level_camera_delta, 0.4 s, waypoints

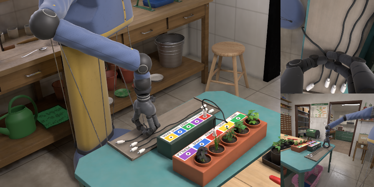R -47 1075 1608, 0 100 0, 77 0 -63, 0, tips 0 -11 160, 15 7 161, -15 4 160. Base. Camera 1878, -3 47 88, 100 7 0

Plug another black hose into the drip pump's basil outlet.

R498475500495497504500t500508495i500493496m500496497 B500500500
